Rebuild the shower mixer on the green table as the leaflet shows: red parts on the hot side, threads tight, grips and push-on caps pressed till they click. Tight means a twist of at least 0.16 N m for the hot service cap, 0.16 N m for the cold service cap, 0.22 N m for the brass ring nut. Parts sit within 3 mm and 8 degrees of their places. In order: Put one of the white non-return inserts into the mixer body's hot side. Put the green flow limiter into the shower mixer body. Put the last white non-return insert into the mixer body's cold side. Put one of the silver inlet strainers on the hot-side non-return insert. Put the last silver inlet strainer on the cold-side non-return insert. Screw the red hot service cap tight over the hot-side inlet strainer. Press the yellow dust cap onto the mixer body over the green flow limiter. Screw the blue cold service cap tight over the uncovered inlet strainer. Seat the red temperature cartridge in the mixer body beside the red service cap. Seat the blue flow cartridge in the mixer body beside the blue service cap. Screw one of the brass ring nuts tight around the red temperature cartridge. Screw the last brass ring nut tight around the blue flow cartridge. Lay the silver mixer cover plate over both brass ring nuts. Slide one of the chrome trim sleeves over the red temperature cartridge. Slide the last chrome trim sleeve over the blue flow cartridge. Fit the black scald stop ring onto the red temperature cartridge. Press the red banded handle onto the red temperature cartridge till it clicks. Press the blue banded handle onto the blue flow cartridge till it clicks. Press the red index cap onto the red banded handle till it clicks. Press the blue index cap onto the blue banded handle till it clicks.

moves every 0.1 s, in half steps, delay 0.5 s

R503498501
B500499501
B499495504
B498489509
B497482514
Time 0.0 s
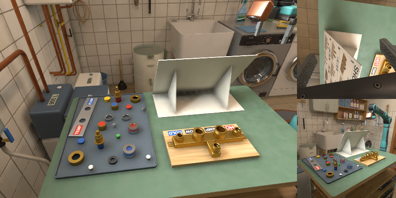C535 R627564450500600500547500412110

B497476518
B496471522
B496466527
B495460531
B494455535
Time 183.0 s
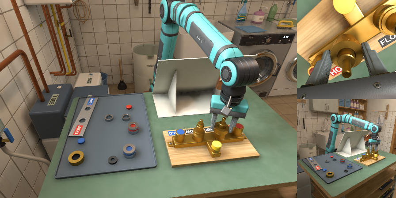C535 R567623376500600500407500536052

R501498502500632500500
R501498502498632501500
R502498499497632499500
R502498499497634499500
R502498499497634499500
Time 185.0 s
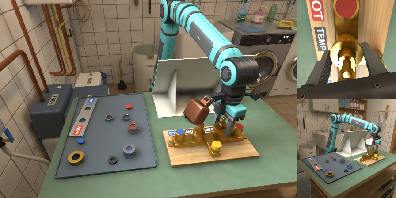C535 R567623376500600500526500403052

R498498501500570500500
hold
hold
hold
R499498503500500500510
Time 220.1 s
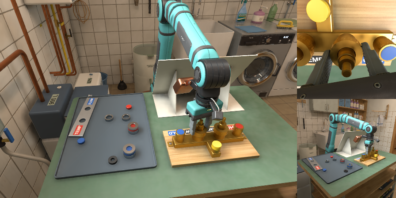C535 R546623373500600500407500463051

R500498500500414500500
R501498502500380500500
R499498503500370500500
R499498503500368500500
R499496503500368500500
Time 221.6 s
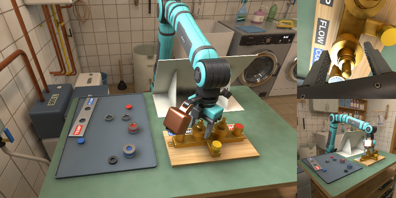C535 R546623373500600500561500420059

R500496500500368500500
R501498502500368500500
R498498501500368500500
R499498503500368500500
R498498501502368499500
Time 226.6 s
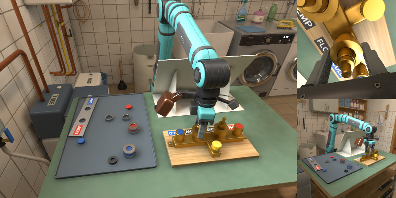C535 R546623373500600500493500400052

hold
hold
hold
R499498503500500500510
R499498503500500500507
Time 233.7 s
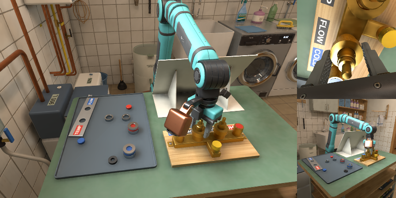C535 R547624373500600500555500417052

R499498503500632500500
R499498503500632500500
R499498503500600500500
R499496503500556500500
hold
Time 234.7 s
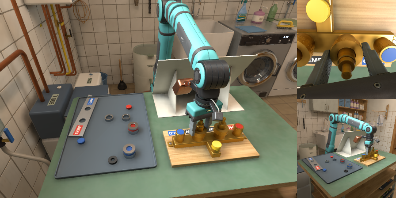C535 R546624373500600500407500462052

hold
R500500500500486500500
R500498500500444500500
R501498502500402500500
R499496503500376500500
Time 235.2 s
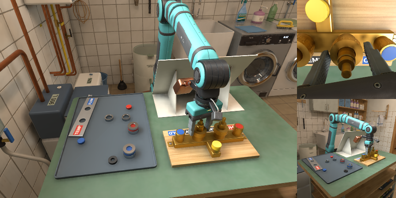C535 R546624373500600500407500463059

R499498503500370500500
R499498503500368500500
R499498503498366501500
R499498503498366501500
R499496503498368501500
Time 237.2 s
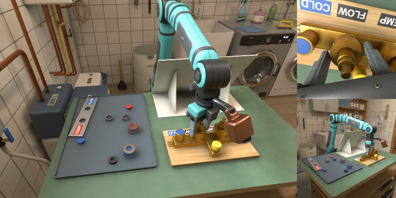C535 R546624373499600500578501562059

R498496501502368499500
R500498500502368499500
R499498503502368499500
R501498502500368500500
R499498503501368502500
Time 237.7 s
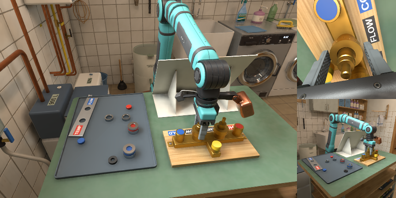C535 R546624373500600499488501599059

R501498502499396503500
R499498503501440502500
R499496503500478500500
hold
hold
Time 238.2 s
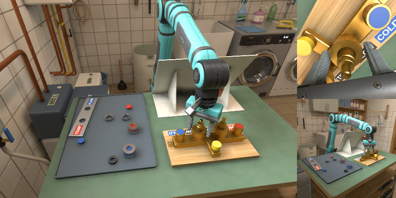C535 R546624373501600500409501542059

R501498502500502500483
hold
hold
hold
hold
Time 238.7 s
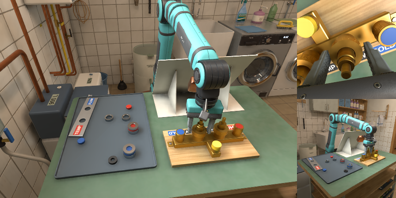C535 R546624373500600500400500506059

R500498500500528500500
R500498500500572500500
R500498500500612500500
R500498500498628501500
R500498500498632501500
R498498501500634500500
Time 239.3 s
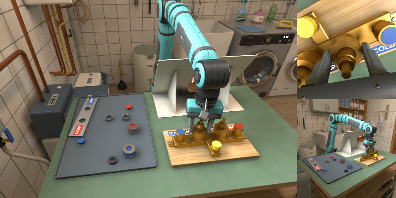C535 R546624373500600500400500507052

R498498501500634500500
R498498501500634500500
R498498501500634500500
R499498503500634500500
R499498503500632500500
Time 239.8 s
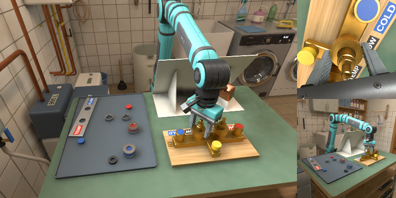C535 R547624373500600500439500579052

R499498503500632500500
R499498503500632500500
R499498503500632500500
R499498503500632500500
R499498503500632500500
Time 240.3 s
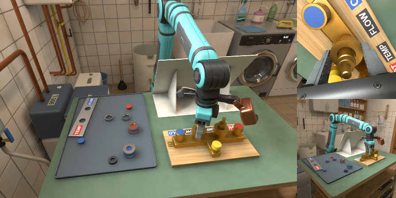C535 R547624373500600500527500596052

R499498503500632500500
R499498503500632500500
R499498503500632500500
R499498503500632500500
R501498502500632500500
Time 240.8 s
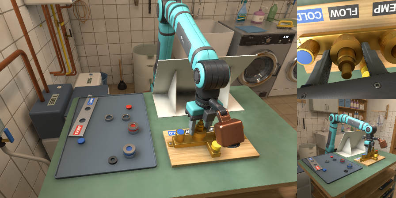C535 R546624373500600500598500518052

R501498502500632500500
R501498502500632500500
R501498502500632500500
R501498502500634500500
R501498502500634500500
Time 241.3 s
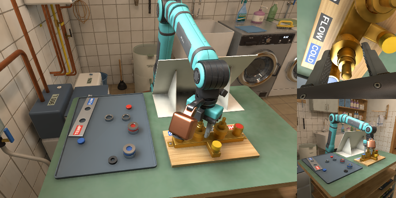C535 R546624373500600500574500433052

R501498502500632500500
R501498502500632500500
R501498502500624500500
R501498502500588500500
hold
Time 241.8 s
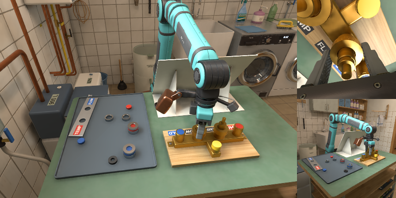C535 R546624373500600500471500404052

hold
hold
hold
R500498500499500498510
R500498500499492498507
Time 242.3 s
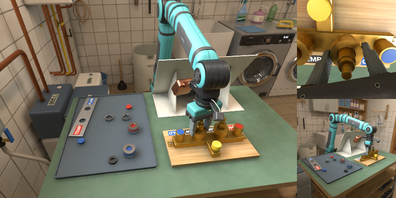C535 R546624373499600500408499461052

R500498500499454498500
R499498503500410500500
R499498503500378500500
R499498503500366500500
R501498502500366500500
R499496503500366500500
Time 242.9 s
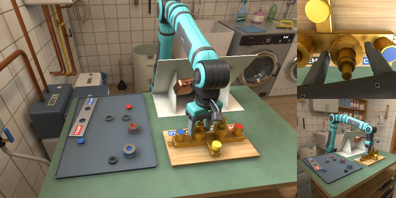C535 R547624373500600500407500462061

R499496503500366500500
R499496503498366501500
R499498503498366501500
R501498502498366501500
R499498503500366500500
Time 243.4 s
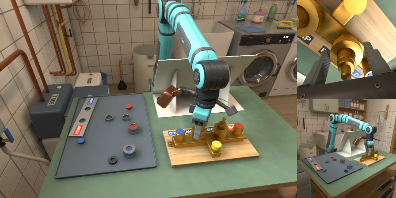C535 R546624373501600500457500410059

R500498500500374500500
R498498501499412498500
R499498503499456498500
hold
R499496503
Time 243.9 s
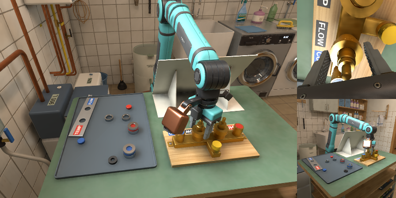C535 R546624373500600500555501417059

hold
R500496500500500500483
hold
hold
hold
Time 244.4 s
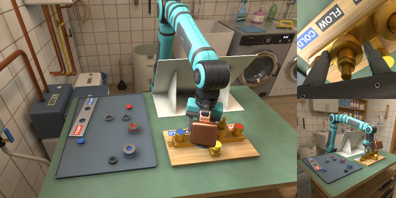C535 R546624373500600500596500473059

R501498502500508500500
R501498502500546500500
R501498502500588500500
R501498502500620500500
R501498502500630500500
R501498502498632501500
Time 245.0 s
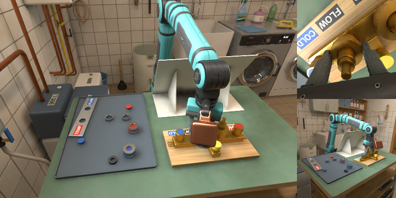C535 R546624373500600500596500473052

R501498502498632501500
R501498502500632500500
R501498502500630500500
R501498502500622500500
R501498502500606500500
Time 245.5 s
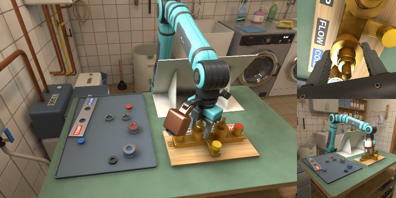C535 R546624373500600500553500415052

R501498502500584500500
R500498500500562500500
R500498500500536500500
R500498500500518500500
hold
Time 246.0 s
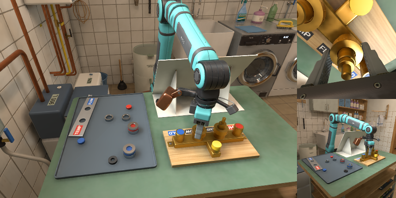C535 R546624373500600500467500406052

hold
hold
R501498502499502498510
hold
hold
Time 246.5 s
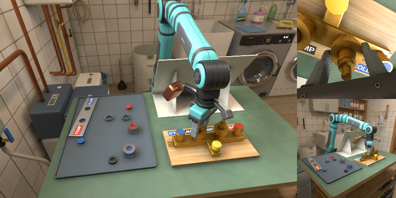C535 R547624373500600500430500429052

hold
hold
hold
R498474501
R497446502
R483416507
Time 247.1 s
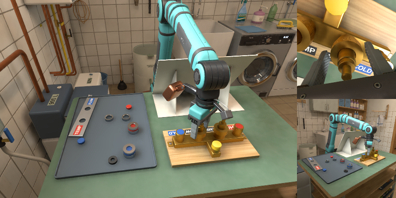C535 R547624373501600500429500430062

R464410514498502501510
R430436527500506500500
R398474536500512500500
R379508543500518500500
R373522544501522502500
R374526546501526502500
R374528546501528502500
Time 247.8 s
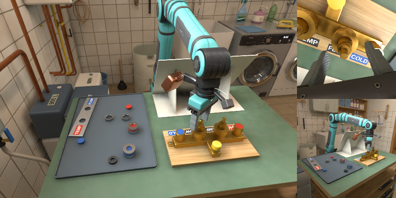C535 R544613374500600500429500430071

R374528546501528502500
R373528544499528503500
R373528544501528502500
R374528546501528502500
R374526546501528502500
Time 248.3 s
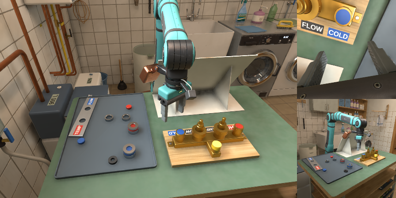C535 R520612382501600500420500440072

R374526546499528503500
R374528546499528503500
R374528546499528503500
R374528546501528502500
R373528544501528502500
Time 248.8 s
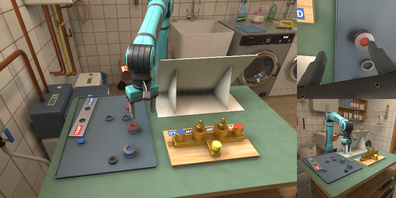C535 R495618391501600500410501456072

R375528543501528502500
R376528545501528502500
R376526545501524502500
R380526544501518502500
R400522535499512503500
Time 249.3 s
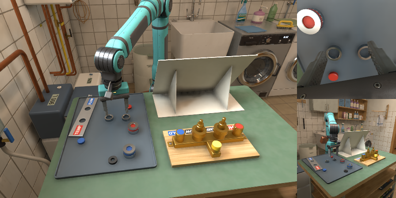C535 R467625400500600500403500476072

R426516527
R458508515
R482502508
hold
R501496502500500500500
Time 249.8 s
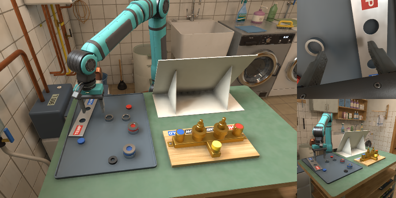C535 R437632411501600500400501497072

hold
R501498502
hold
hold
R503498501
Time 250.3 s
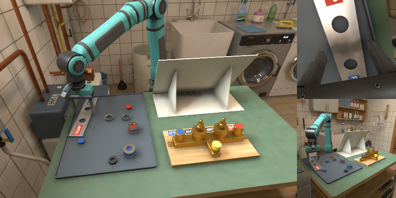C535 R427634414500600500400500499072

R505498501
hold
R504496502
R501496502
hold
hold
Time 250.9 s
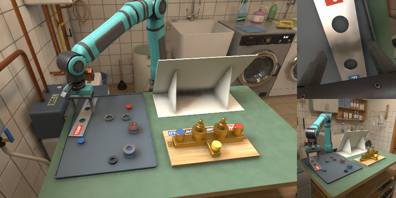C535 R427634414500600500400500499072

R501510502
R501524502
R501530502
R501524502
R502514503
hold
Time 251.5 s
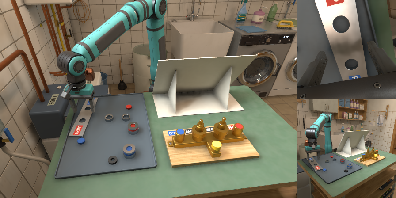C535 R427634414500600500400500499072

R501500502
hold
R501498502500500500466
hold
hold
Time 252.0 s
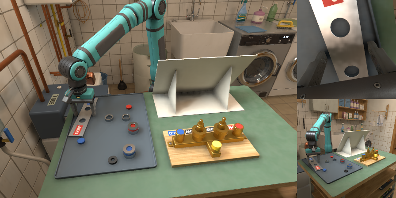C535 R427640414500600500400500499072

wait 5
R501474502
R501446502
R501408502
R505384501
R515372498500498500500
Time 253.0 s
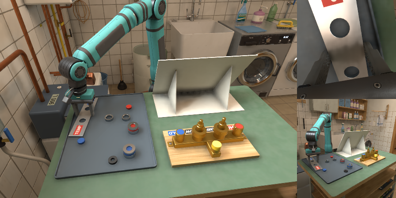C535 R427640414500600500400500499058

R533374493500496500500
R564396483500486500500
R592422475500476500500
R615456468500462500500
R623476465500452500500
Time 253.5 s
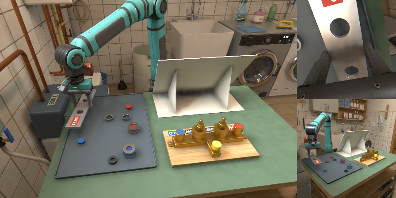C535 R427625414500600500400500499058

R629490464499446498500
R629492464499446498500
R628494462499446498500
R629494464499444498500
R629494464499444498500
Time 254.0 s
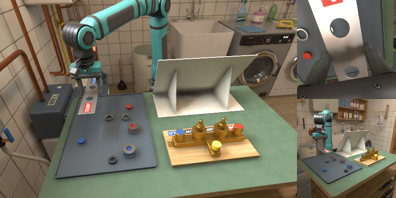C535 R444607409499600501401500483058

R631494463499444498500
R631494463497446499500
R631494463499444498500
R629494464499444498500
R628494462499444498500
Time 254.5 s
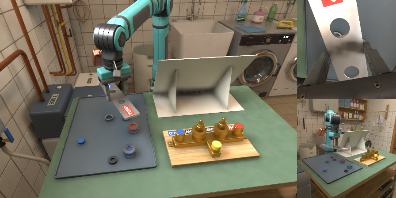C535 R472605400500600501417500444058

R630494461499446498500
R630494461499446498500
R631494463499446498500
R629494464499444498500
R629496464499446498500
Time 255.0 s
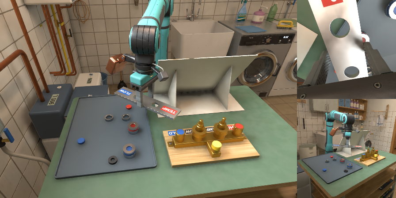C535 R497605393500600500444500417058

R628496462499448498500
R628498462499458498500
R622502464499468498500
R600510472500480500500
R570516480
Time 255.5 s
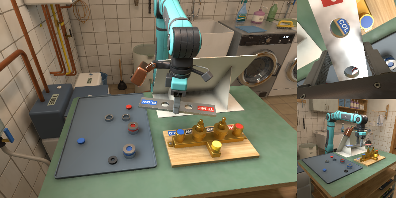C535 R526604384500600500483500401058

R536512491
R514506496499500498500
hold
hold
hold
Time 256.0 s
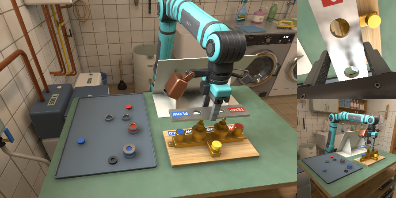C535 R554605376499600500514500401058

hold
R498496501
R496496500
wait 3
R499504503
R499514503
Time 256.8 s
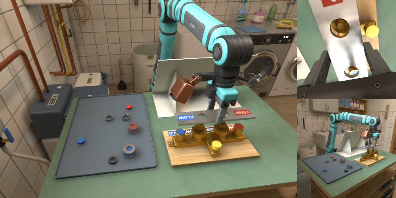C535 R557606375500600500514500401058

R499528503
R501538502
R499542503
R499538503
R499534503
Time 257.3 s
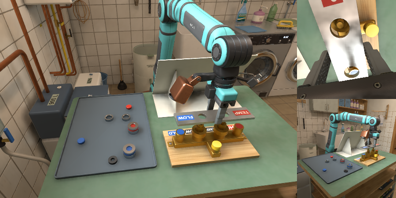C535 R557607375500600500514500401058

R499528503
R500522500
R499514503
R499506503
R499500503
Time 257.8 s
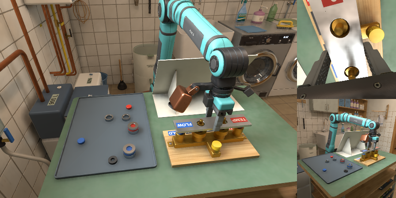C535 R557616375500600500514500401058

hold
hold
R500498500500500500510
hold
hold
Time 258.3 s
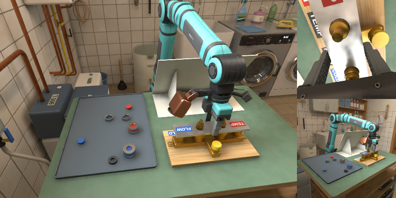C535 R557620375500600500514500401058

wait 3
R498474501
R492448502
R473420509
R446412518500498500484
R413430525500494500500
R388460530500492500500
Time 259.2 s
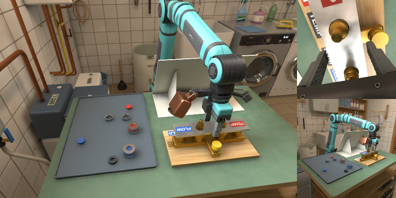C535 R557620375500600500514500401068

R375490536500490500500
R371504540500490500500
R373512544500490500500
R372512547498490501500
R374514550499490503500
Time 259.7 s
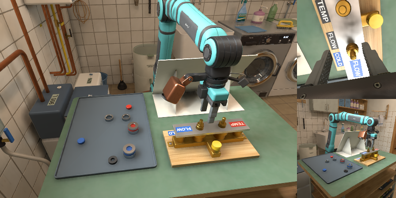C535 R551607376500600500515500401052

R374514554499490503500
R379514559501490502500
R381514562501490502500
R381516567501490502500
R384518567499490503500
